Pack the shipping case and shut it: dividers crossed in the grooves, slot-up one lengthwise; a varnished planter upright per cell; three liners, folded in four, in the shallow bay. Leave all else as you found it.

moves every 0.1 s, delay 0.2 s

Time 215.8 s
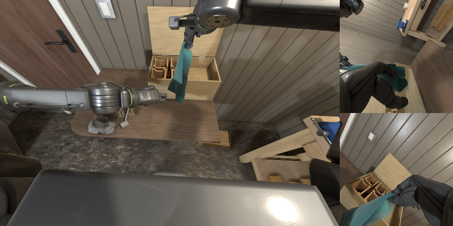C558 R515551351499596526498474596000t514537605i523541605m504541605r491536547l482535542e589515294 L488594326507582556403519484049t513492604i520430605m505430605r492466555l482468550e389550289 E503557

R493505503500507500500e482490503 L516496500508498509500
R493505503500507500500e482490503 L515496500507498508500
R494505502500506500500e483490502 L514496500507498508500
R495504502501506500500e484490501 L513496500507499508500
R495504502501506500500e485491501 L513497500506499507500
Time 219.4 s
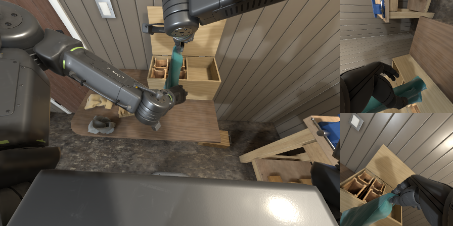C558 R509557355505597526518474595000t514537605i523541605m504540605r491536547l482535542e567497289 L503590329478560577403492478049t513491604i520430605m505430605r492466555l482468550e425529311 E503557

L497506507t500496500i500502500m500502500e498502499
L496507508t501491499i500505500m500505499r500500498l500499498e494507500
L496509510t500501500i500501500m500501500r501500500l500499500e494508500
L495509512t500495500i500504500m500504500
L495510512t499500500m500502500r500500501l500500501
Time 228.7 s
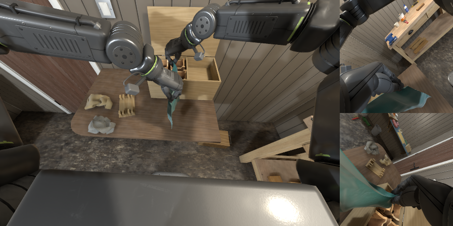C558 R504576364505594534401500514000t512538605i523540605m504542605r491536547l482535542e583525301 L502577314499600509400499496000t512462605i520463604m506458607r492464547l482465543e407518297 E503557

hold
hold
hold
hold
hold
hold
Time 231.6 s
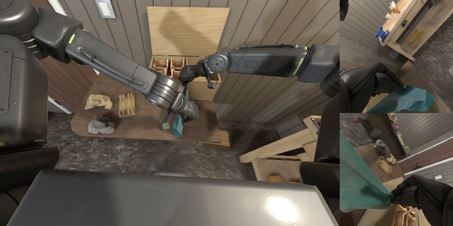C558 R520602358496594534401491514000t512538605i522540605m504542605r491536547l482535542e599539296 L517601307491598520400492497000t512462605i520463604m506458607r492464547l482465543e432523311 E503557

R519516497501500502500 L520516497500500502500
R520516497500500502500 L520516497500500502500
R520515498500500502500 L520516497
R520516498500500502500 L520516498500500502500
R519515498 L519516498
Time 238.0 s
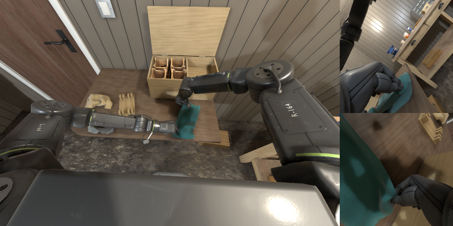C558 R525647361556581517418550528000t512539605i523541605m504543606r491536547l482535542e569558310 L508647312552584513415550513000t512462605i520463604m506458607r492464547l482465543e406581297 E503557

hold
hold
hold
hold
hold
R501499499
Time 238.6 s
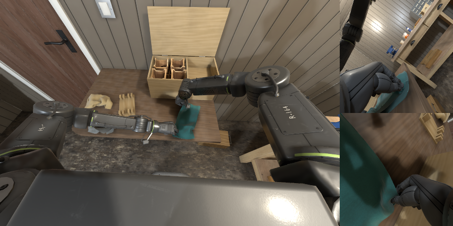C558 R525649361556581517418550529000t512539605i523541605m504543606r491536547l482535542e569560310 L508649312552584513415550514000t512462605i520463604m506458607r492464547l482465543e406582297 E503557

R502499499 L502499499
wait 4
Rt502518492i494490496m500490495l500500501 L500500499t503480491i497507497m498513492r500500501l500500501
Rt501510496i496494498m501494497r500499503l501499503 L499500499t502488495i499503499m499508495r500501503
R499499499t501496499i498503500m502504499r501498507l501498506 L498500500t501502499i500494501m500498498r500502507l501501504
Rt502497500i499503501m503502500r500499505l501498506 Lt501501500i500493502m499500498r500501505l501502506
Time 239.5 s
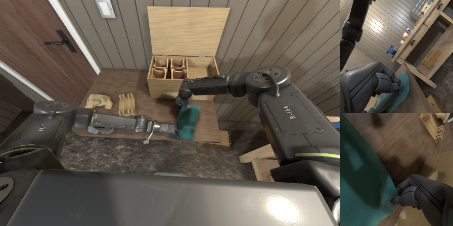C558 R525648361556581517418550529000t511539604i522541605m502542606r491536547l481535543e570560310 L508649312552584513415550514000t512463605i521463604m506458607r492464547l482465543e406582297 E503557

R498499499t501491500i499507500m502507500 L498499500t501507500i499489501m499495498
Rt502495500i499505499m501502499r500500502 L498499500t502503500i500490502m499500498r500500502
R499500500t501490500i498510497m501507499l500500501 L498499500t502508499i499488498m500495498
R498499500t501485499i497516496m501512499 L498499500t500510499i500488499m500491500r500500502l500500501
R495498500t500489500i498517498m500512500r500500501 L496499500500500501500t500511500m500489501
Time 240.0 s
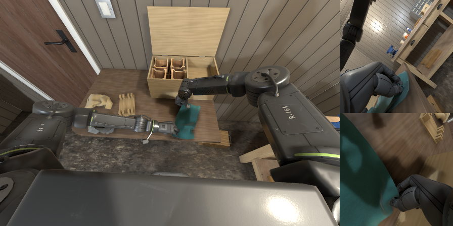C558 R524648361556581517418550528004t513531604i520547605m506548605r491534554l482533549e569560310 L507649312552584513415550514002t513467605i520453606m505454605r492466554l482467549e406581297 E503557

R492497500t500495500i499511500 L493498501500500502500r500500501
R488496501e493509500 L490496503500500503500i500498501
R484495501i501501502 L488494504501500504500
R483493501500501501500i501500502m500499500 L488493504501500504500
R485490500501501502500i501498502m500498500 L490492504501499505500t500501500m500499500
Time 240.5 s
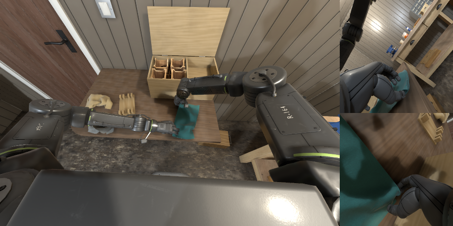C558 R521648361556581517418550529030t513520604i518563603m505562605r492534555l482533550e567562310 L505648313550586513414549514024t513479604i520442605m505443605r492466555l482467550e404578298 E503557

R490486498501501505500i501496501m500497500 L494490503500497506500
R495481496501501508500i501495500 L498489503500495506500t500502500i500499500m500498500
R500475495500501511500 L500486503500493508500
R504471493500501513500 L502484504500492509500t500502500i500497500m500498500
R508470491500501515500 L503481504500491510500t500502500i500498500
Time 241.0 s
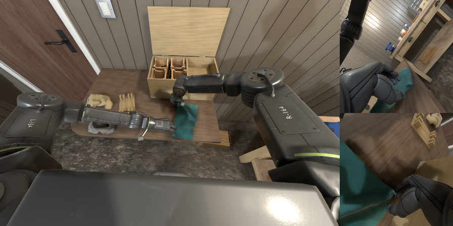C558 R516642361550585517415543530025t513521604i520559605m505558605r492534555l482533550e569560310 L501644315542589516409541510027t513480604i520441606m505441605r492466555l482467550e403572299 E503557

R513469490500502517500t500499500i500501500m500501500 L503480504500491511500t500502500i500498500m500498500
R523472488499502515500 L503480504500490510500t500502500e505481509
R533475486497501513500t500498500i500502500m500502500 L503481504501491510500t500502500i500498500m500498500e507481510
R541480485497500511500e546492477 L503483504501492509500
R546486484496500509500t500497500i500502500m500503500 L503485503501493508500
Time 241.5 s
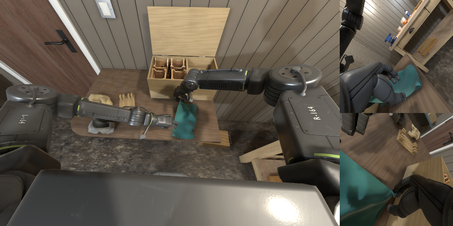C558 R522630357531594515408525532027t513520604i520560605m505559605r492534555l482533550e587556305 L501636317526594520404527497032t513483604i520438606m505438605r492466555l482467550e403565301 E503557

R548489485496500508500 L502487502500494506500t500501500m500499500
R549491485495500507500t500497500i500503500m500503500 L501490501500495505500
R549491485495500508500 L501493501
R549491484496500508500t500497500i499503500m500503500 L501495500500498502500
R549491485496500508500
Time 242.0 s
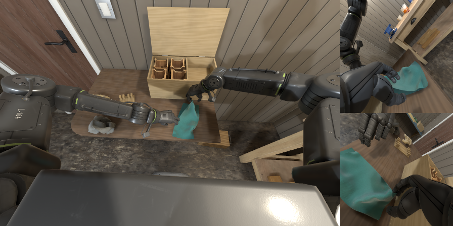C558 R539626352520597511406516530034t513516604i520562605m505563605r492534555l482533550e605555292 L502632319516596522402519490034t512484604i520437606m505437605r492466555l482467550e405561304 E503557

R548491485496500507500t500497500i500502500m500503500
R546491485496500507500i500502500e524500469
R544491486496500507500t500498500i500502500m500502500
R540492488497500506500 L499500499
R535493489497500505500t500498500i500502500m500501500
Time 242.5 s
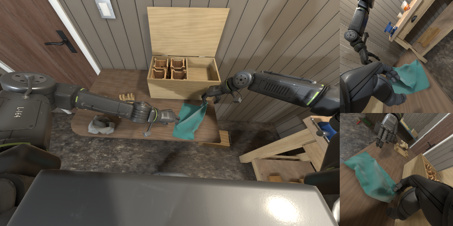C558 R558622346509599505405507530040t513513604i520566605m505566605r492534555l482533550e617556278 L502631319515596522402517488034t512484604i520437606m505437605r492466555l482467550e405560304 E503557

R530494490497500504500i500501500
R525495492497500504500i500501500m500501500
R519496493498500503500
R514497495
R509498496499500501500
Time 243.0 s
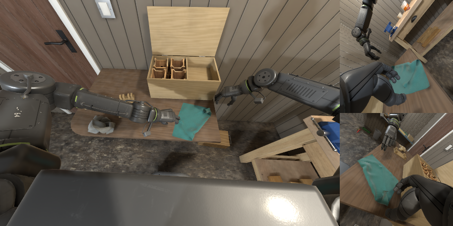C558 R572620342502600501404501529044t513511604i520568605m505568605r492534555l482533550e621556270 L502631319515596522402517488034t512484604i520437606m505437605r492466555l482467550e405560304 E503557

R505498497
hold
R501499499
hold
hold
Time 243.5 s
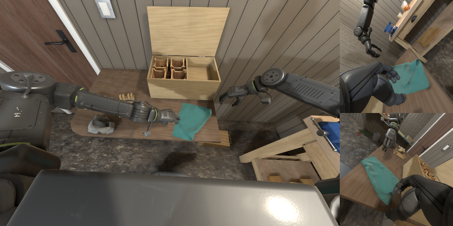C558 R575619341500600500404500530044t513511604i520568605m506568605r492534555l482533550e622556269 L502631319515596522402517488034t512484604i520437606m505437605r492466555l482467550e405560304 E503557

R499499499
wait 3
R498499499 L498500499
hold
hold
L499499499
hold
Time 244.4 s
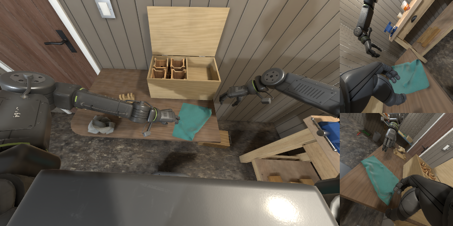C558 R575619341500600500404500530044t513511604i520568605m506568605r492534555l482533550e622556269 L501631319515596522402517488034t512484604i520437606m505437605r492466555l482467550e405560304 E503557

hold
R498500500500501500500 L500500500500500501500
R497501500500502500500 L502501501500501501500
R496503502500503500500 L503502502500502501500
R495505503500504500500 L505503503500503502500
R493507504500505500500 L507504504499504503500
R490509506501507500500t500501500i500499500 L510506505499505503500
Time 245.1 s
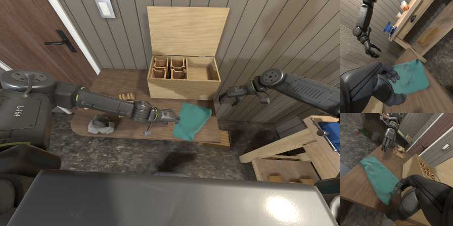C558 R574620342500600500405500532044t513511604i520568605m506568605r492534555l482533550e622556270 L502632320514597522402516490034t512484604i520437606m505437605r492466555l482467550e407558306 E503557

R488511507501508500500m500499500 L512507507499507504500
R486513509501510500500m500498500 L514508508499508504500
R484515510500511500500t500505500i500498500e492503514 L516509510498509505500
R483517512500513500500t500501500e491502515 L517511511498510506500
R482518513500513500500t500504500i500498500m500499500e490502516 L518511512498510506500
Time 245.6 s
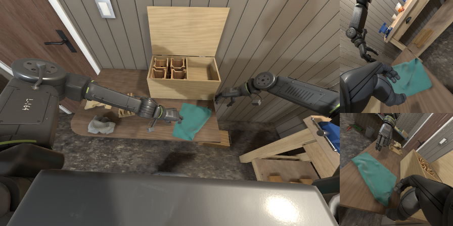C558 R570625345500600500410500544041t513513604i520567605m505566605r492534555l482533550e620558273 L508635323510598519401510500034t512484604i520437606m505437605r492466555l482467550e419552312 E503557

R482518512501514501500t500499500i500500501m500500501e489504517 L518511511498510506500
R483518511501513500500i500499500m500499500 L516510509498509506500
R485516509501512500500t500499500m499500500 L513509508499508505500
R488514507500510500500m500499500 L510509507499506504500
R490513506500508500500 L507510506499505503500e532498500
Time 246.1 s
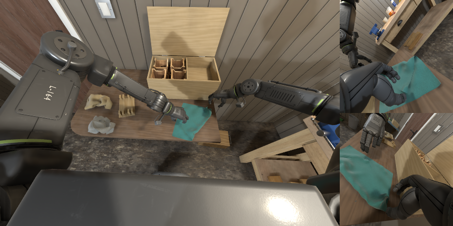C558 R563633350500600500419500558039t513514604i520565605m505566605r492534555l482533550e616559279 L514640327505599515401503512034t512484604i520437606m505437605r492466555l482467550e443541317 E503557

R492513505500506500500 L506511504499503502500
R492514504 L505513503499502501500
R494515503 L504515502499501501500
R495516502 L503515502499501500500e508515501
R496517502 L502515501499501500500e505516501
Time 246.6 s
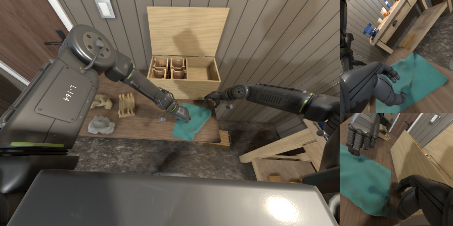C558 R560639353500600500425500566038t513514604i520564605m505565605r492534555l482533550e613561282 L517645329502599513402500518034t512484604i520437606m505437605r492466555l482467550e452542317 E503557

R497516501 L501513500499501500500e503516501
R497516501 L501511500e503515501
R497514501 L500508500499500500500e501509500
R498511500 Le503505500
R498508500
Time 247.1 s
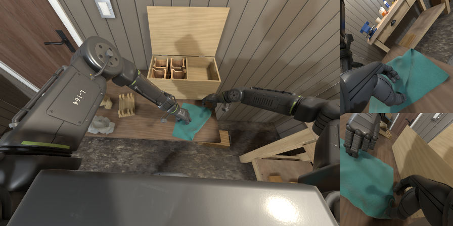C558 R559646354500600500425500566038t513514604i520564605m505565605r492534555l482533550e610565284 L518650330502599511402499519034t512484604i520437606m505437605r492466555l482467550e454547317 E503557

L499500499
hold
R499500499
hold
hold
